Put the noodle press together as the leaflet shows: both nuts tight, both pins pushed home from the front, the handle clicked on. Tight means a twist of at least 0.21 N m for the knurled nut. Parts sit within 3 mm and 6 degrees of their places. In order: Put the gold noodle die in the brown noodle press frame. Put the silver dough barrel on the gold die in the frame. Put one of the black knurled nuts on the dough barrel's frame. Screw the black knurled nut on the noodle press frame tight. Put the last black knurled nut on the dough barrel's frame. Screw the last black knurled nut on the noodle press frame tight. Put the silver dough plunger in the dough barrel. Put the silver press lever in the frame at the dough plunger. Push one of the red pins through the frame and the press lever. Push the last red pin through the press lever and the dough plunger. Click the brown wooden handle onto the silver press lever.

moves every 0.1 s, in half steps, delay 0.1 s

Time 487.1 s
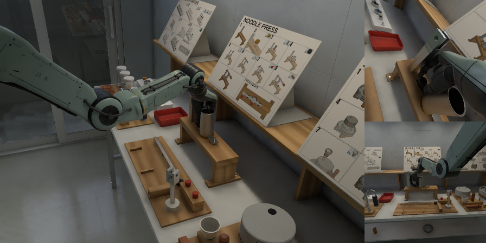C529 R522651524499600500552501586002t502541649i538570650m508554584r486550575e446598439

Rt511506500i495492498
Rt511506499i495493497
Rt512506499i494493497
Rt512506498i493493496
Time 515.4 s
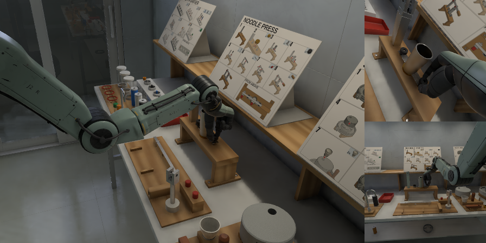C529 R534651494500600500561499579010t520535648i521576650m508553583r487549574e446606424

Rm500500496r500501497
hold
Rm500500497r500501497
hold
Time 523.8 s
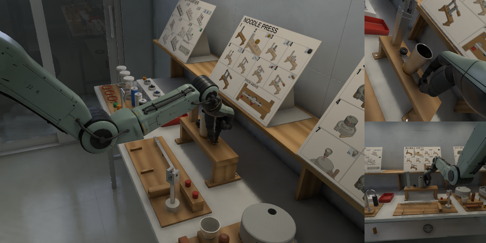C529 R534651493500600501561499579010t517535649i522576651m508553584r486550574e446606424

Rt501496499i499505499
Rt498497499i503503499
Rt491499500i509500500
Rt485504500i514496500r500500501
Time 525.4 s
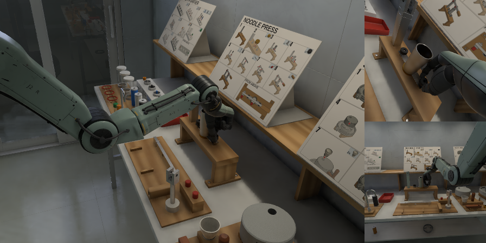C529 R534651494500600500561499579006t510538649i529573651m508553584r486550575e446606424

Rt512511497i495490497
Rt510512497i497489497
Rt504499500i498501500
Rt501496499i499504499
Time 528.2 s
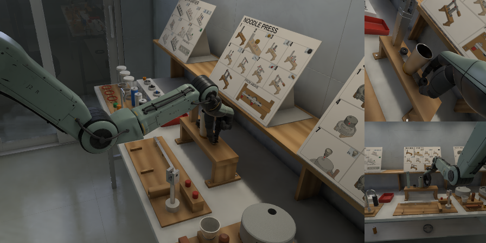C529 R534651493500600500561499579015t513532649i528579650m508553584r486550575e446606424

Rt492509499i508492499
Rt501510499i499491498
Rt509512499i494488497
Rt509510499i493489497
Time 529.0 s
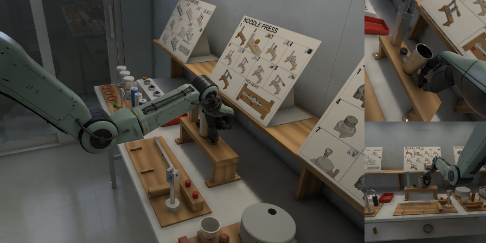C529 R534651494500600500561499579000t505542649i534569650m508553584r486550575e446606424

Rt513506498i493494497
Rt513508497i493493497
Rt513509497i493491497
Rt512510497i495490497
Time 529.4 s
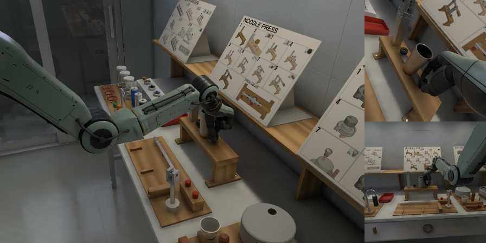C529 R534651494500600500561499579008t512537649i527574650m508553584r486550575e446606424

hold
Rt503498500i498502500
Rt501496500i499505500
Rt499496500i501504500
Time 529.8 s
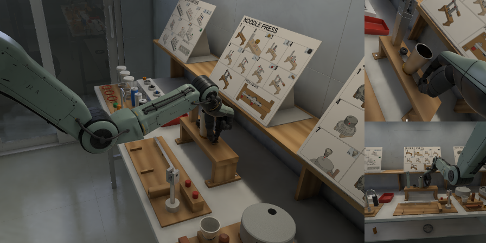C529 R534651493500600501561499579012t519534649i521577651m508553584r486550575e446606424

Rt493499500i507501500
R500500500t486503500i513497500
Rt484508500i516493500
Rt489509499i511491499
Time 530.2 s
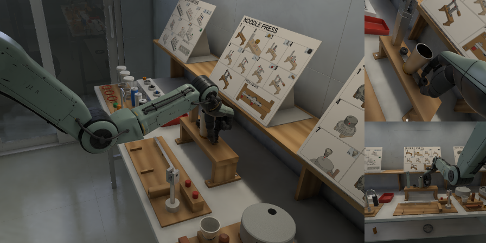C529 R534651493500600500561500579014t509533649i531578651m508553584r486550575e446606424

Rt498510500i503491499
Rt506511499i496489498
Rt509512499i493488497
Rt510507500i494492498
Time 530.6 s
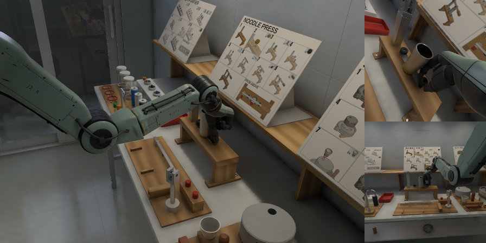C529 R534651493500600500561500579000t504543649i537569650m508553584r486550575e446606424

Rt510506499
Rt511506499i495493497
Rt512506498i494493496
Rt513507498i493493496
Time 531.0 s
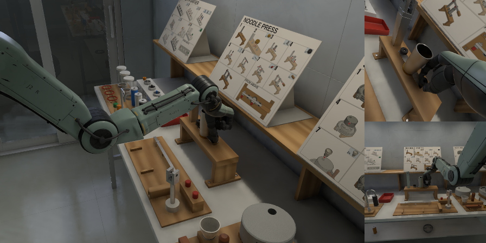C529 R534651494500600500561499579002t506541649i534570651m508553584r486550575e446606424

Rt513508497i492493496
Rt513509497i493491497
Rt512511497i494490497
Rt510512497
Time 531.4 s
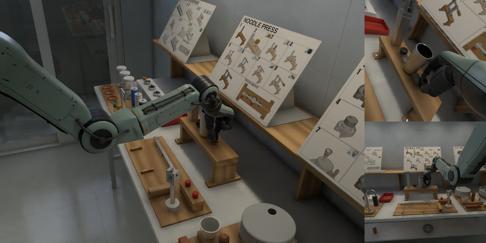C529 R534651493500600500561499579010t515536649i525576650m508553584r486550575e446606424

Rt503499500i497501500
Rt500496500i499503500
Rt499495500i500504500
Rt495498499i505502499
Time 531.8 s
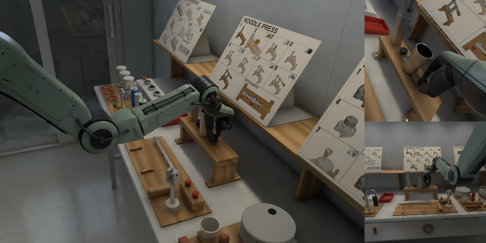C529 R534651493500600500561499579014t519533649i521578651m508553584r486550575e446606423

Rt488502500i511499500
Rt484507500i515494500
Rt486509500i514492500
Rt494509499i506491499
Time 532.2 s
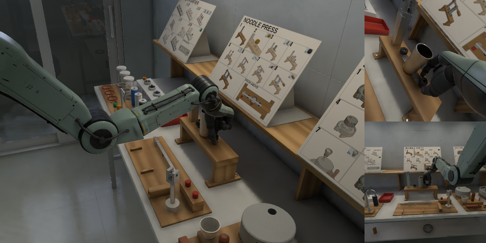C529 R534651493500600500561499579011t506535649i534577651m508553584r486550575e446606424

R500500500t503511499i498490498
Rt509512499i494488497
Rt510507500i494492498
Rt510506500
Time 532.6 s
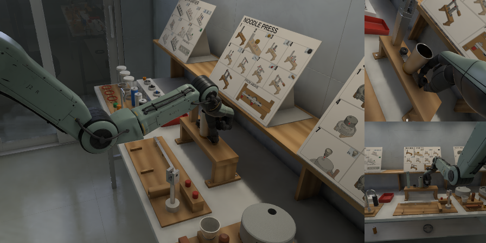C529 R534651493500600500561499579000t504543649i536568650m508553584r486550575e446606424

Rt511506499i495494497
Rt511506498i495493497
Rt512507498i494493497
Rt512507498i493493497
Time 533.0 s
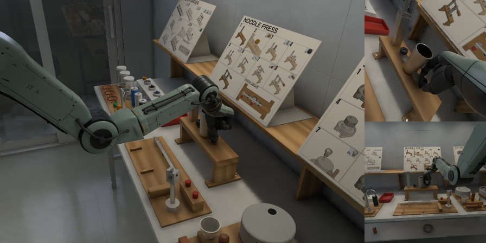C529 R534651493500600500561499579003t508540649i533571650m508553584r486550575e446606424

Rt512508498i492492497
Rt512510497i493491497
Rt511511497
Rt505499499i497501499
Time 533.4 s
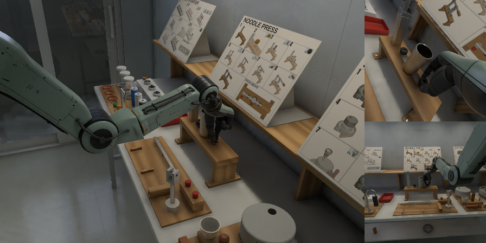C529 R534651494500600500561499579009t516536649i523575651m508553584r486550575e446606424

Rt503497499i499503499
Rt501496500i499505500
Rt498497500i503503500
Rt491499500i509500500
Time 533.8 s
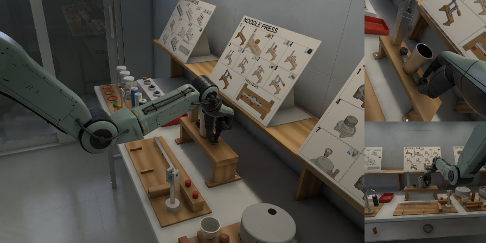C529 R534651493500600500561499579015t519533649i521579650m508553584r486550575e446606424

Rt485504500i514496500
Rt484508500i515492500
Rt490510500i509492500
Rt499511500i501490499
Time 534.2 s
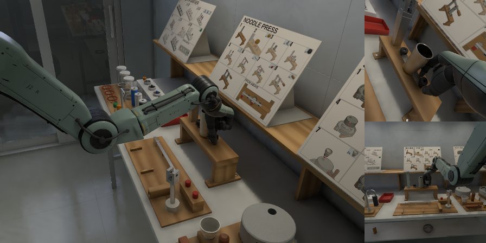C529 R534651493500600500561500579009t503536649i537575650m508553584r486550575e446606424

Rt507512499i494489497
Rt510511499i493488497
Rt510506500i495493498
Rt510505500i495493498
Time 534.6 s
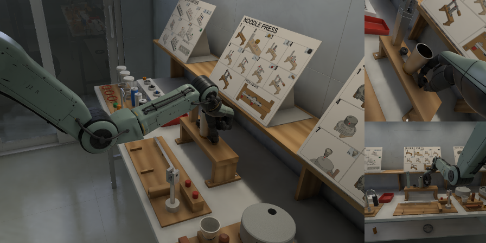C529 R534651493500600500561500579000t504543649i535569650m508553584r486550575e446606424

Rt511505499
Rt512506498i494494497
Rt513507497i493493496
Rt514508497i493493496
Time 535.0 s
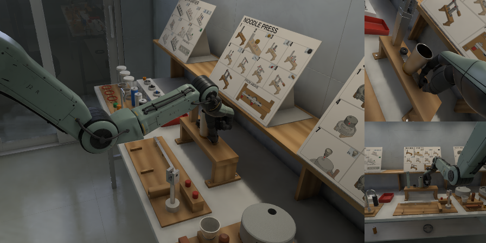C529 R534651494500600500561499579004t507539649i532572651m508553584r486550575e446606424

Rt513509497i493492496
Rt512511497i494490497
Rt510512497
Rt504499500i497501500
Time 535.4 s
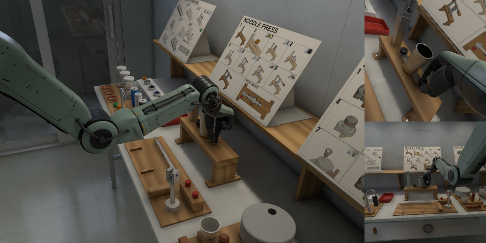C529 R534651494500600500561499579010t516535649i522576650m508553584r486550575e446606424

Rt502496500i500504500
Rt500496500i502504500
Rt494498500i506501500
Rt487503500i512497500
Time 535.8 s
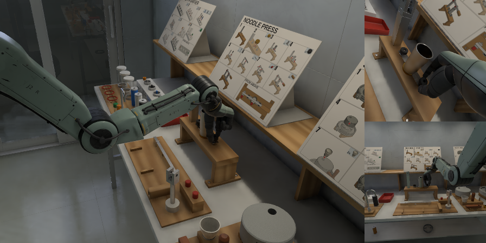C529 R534651493500600500561499579016t519532649i522580651m508553584r486550575e446606424

Rt484508500i515493500
Rt488510499i512491499
Rt496510499i505491499
Rt504511499i497490498
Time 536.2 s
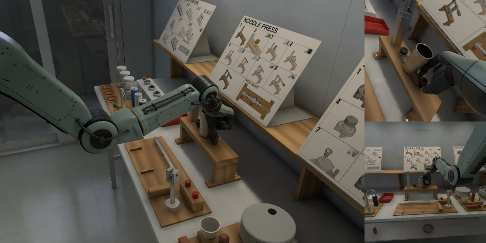C529 R534651493500600500561500579005t502539649i538573650m508553584r486550575e446606424

Rt509511499i494489497
Rt510507500i494492498
Rt511506500
Rt511506499i494493497
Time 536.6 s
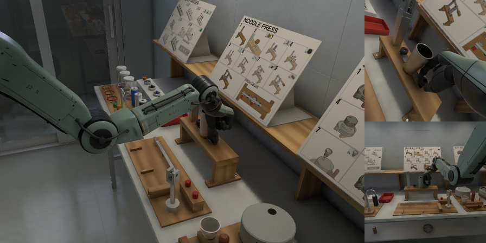C529 R534651493500600500561499579000t504542649i535569650m508553584r486550575e446606424

Rt511507499i494493497
Rt512508498i493493497
Rt512508497i493492496
Rt512509496i493492496
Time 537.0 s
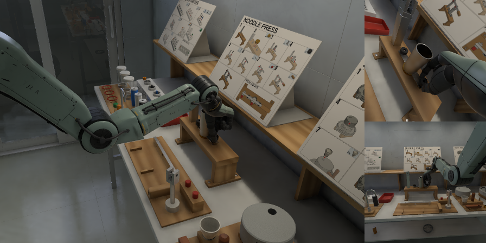C529 R534651493500600500561499579006t510538649i530573651m508553584r486550575e446606424

Rt511510496i494490496
Rt509511497
Rt503499500i497501500
Rt501497500i499504500
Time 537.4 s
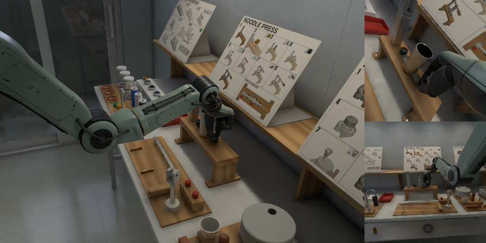C529 R534651493500600500561499579010t519536649i521575650m508553584r486550575e446606424

Rt501495500i500505500
Rt497497500i504503500
Rt490500500i510500500
Rt484506500i514495500
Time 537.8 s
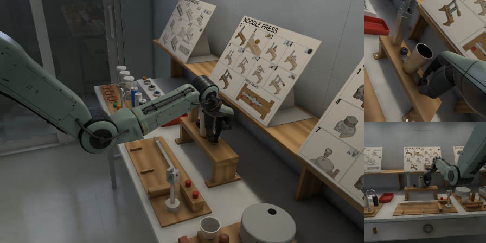C529 R534651493500600500561499579016t518531649i523580650m508553584r486550575e446606424

Rt484509500i514492500
Rt492510500i508491500
R500500500t502510500i500490499
Rt509512499i494488497
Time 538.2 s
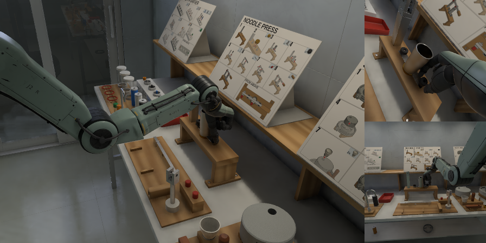C529 R534651493500600500561500579003t501540649i538572650m508553584r486550575e446606424

Rt509511499i493489497
R500500500t510506500i495493498
Rt510505499i495494497
Rt512505499i495494497
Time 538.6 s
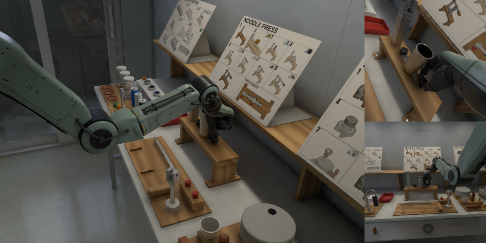C529 R534651493500600500561499579000t505543649i534569650m508553584r486550575e446606424

Rt512506498i494494497
Rt512507498i493493497
Rt513508497i493492497
Rt512509497i494491497
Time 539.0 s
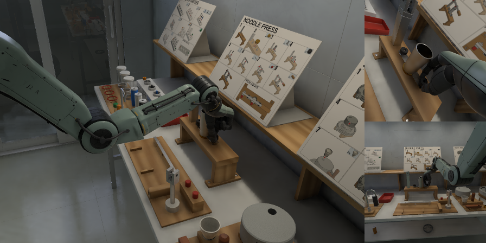C529 R534651494500600500561499579007t511538649i528573651m508553584r486550575e446606424

Rt511511497i495490497
Rt509512497
Rt503498499i498503499
Rt502496499i500505499
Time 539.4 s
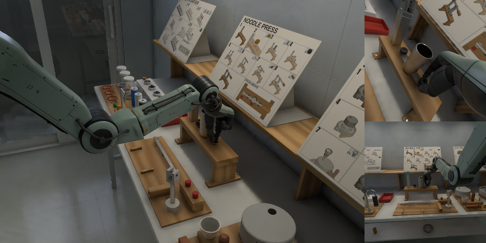C529 R534651494500600501561499579010t519535649i521576651m508553584r486550575e446606424

Rt499496499i502504499
Rt492499500i507501500
Rt486503500i513497500
Rt483508500i515492500
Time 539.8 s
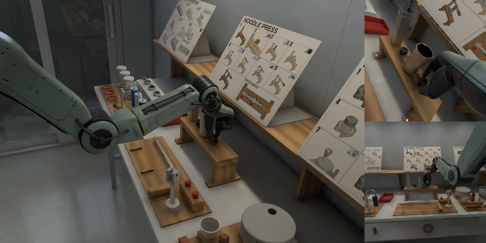C529 R534651493500600500561499579016t515532648i525580650m508553584r486550575e446606424

Rt489509500i511491500
Rt498510500i503491499
Rt506511499i496489498
Rt509512499i493488497
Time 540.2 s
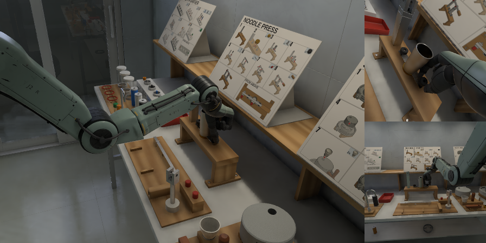C529 R534651493500600500561500579001t502542649i538570650m508553584r486550575e446606424

Rt510507500i494492498
Rt510506500
Rt511506499i495493497
Rt512506499i494493497
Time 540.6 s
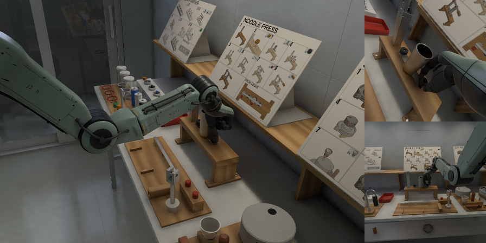C529 R534651494500600500561499579001t505542649i534569650m508553584r486550575e446606424

Rt513507498i493493497
Rt514508498i493493497
Rt514509497i493491496
Rt513511497i494490496
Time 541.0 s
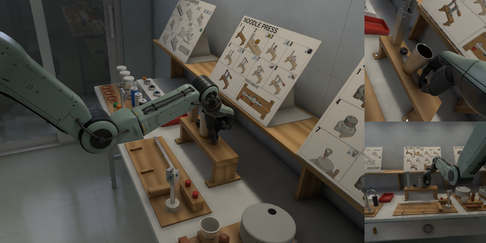C529 R534651494500600500561499579008t511536649i528575651m508553584r486550575e446606424

Rt510512496
Rt503499499i497501499
Rt500496500i499504500
Rt499496500i500504500
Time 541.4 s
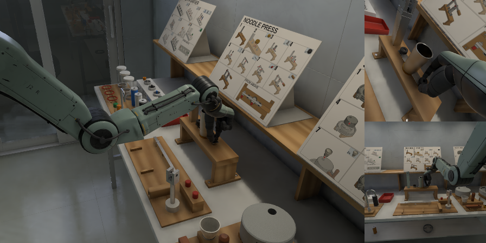C529 R534651493500600500561499579012t519535649i521577650m508553584r486550575e446606423

Rt495497500i505502500
R500500500t488501500i511498500
Rt484506500i515494500
Rt486509500i514492500
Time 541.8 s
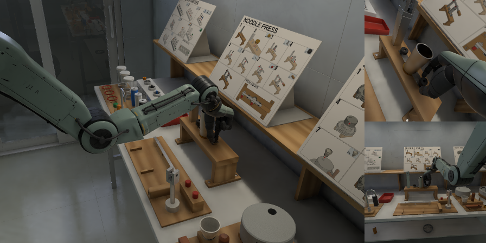C529 R534651493500600500561499579015t511532649i529579650m508553584r486550575e446606424

Rt494510499i506491499
Rt503511499i498490498
Rt509512499i493488497
Rt511507500i494492498
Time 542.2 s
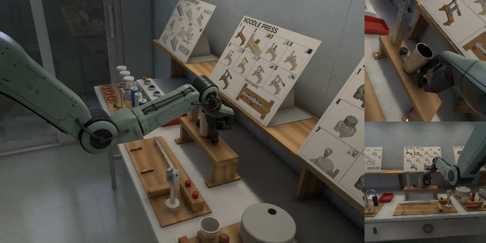C529 R534651493500600500561500579000t503543648i536568649m508553584r486550575e446606424

hold
Rt511506500i496494498
Rt511506498i495494497
Rt512507498i494494497
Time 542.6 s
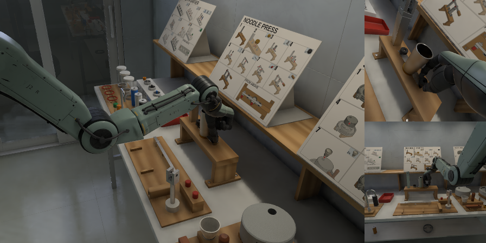C529 R534651493500600500561499579001t506541649i534570650m508553584r486550575e446606424

Rt512507497i493493496
Rt512508498i493492497
Rt512509497i494491497
Rt511511497i495490497
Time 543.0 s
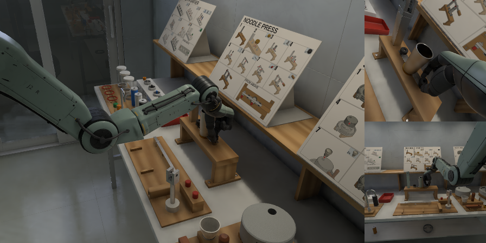C529 R534651494500600500561499579008t513537649i526574650m508553584r486550575e446606424

Rt505499500i496501500
Rt503497500i498503500
Rt501496500i499505500
Rt498497499i503503499
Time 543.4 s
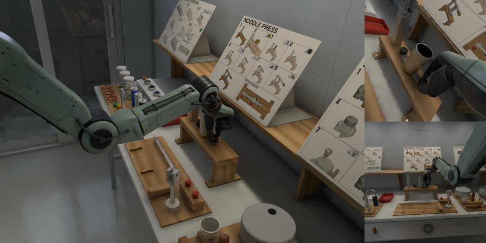C529 R534651493500600500561499579013t519534649i521578651m508553584r486550575e446606424

Rt491499500i509500500
Rt485504500i514496500
Rt484508500i514492500
Rt491510500i509492500
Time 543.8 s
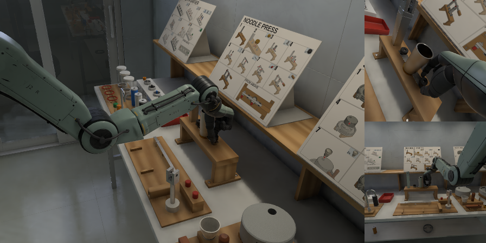C529 R534651493500600500561500579013t508533649i532577650m508553584r486550575e446606424

Rt500511499i502491499
Rt507512499i495489498
Rt509511499i493488497
Rt510506500i495492498
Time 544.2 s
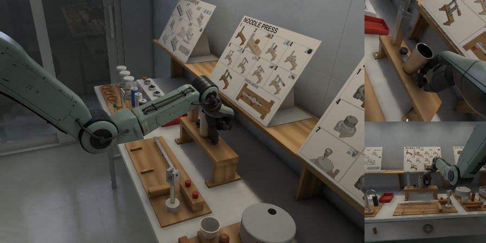C529 R534651493500600500561500579000t504543649i536568650m508553584r486550575e446606424

Rt510506499i495493497
Rt511506499i495494497
Rt512506498i494494496
Rt513507498i493493497
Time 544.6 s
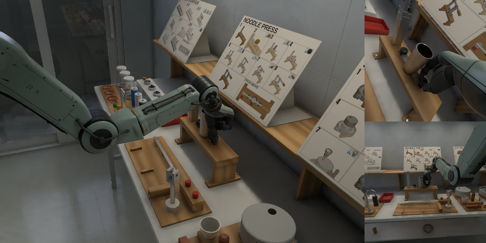C529 R534651494500600500561499579002t506541649i533571650m508553584r486550575e446606424

Rt514508498i493493497
Rt513509497i493491497
Rt512511497i494490497
Rt511512497
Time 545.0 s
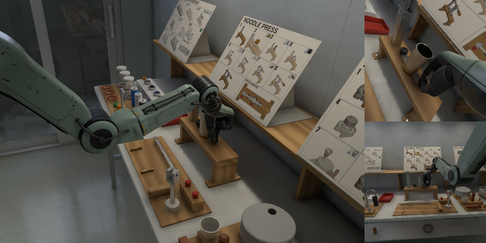C529 R534651494500600500561499579010t514536649i524575651m508553584r486550575e446606424

Rt504499499i497501499
Rt502496499i500504499
Rt499496499i502504499
Rt494499500i507501500
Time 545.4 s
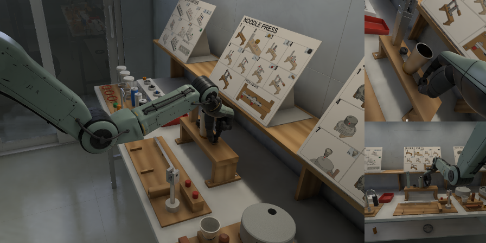C529 R534651493500600500561499579014t520533649i521579650m508553584r486550575e446606424

Rt487503500i512497500
Rt484508500i515493500
Rt487509500i511491500
Rt495509500i504491500
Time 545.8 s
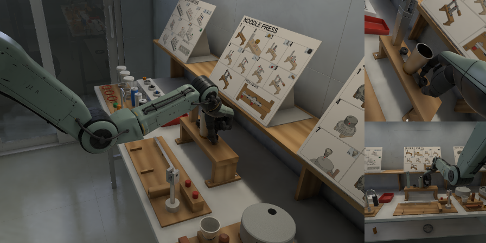C529 R534651493500600500561499579010t505536649i535576650m508553584r486550575e446606424

Rt504511499i497490498
Rt510512499i494489497
Rt511507500i495492498
R500500500i495493498
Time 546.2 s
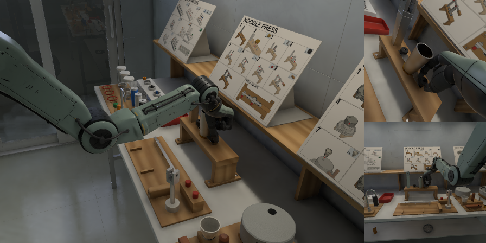C529 R534651493500600500561500579000t504543649i536568650m508553584r486550575e446606424

Rt511506499i495493497
Rt511506498i494493496
Rt512507498i493493497
Rt512508498i492493497
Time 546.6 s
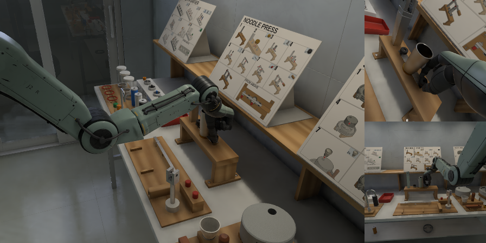C529 R534651493500600500561499579004t508540649i532571650m508553584r486550575e446606424

Rt512509497i493492497
Rt511510497i494491497
Rt510511497
Rt504499500i497501500
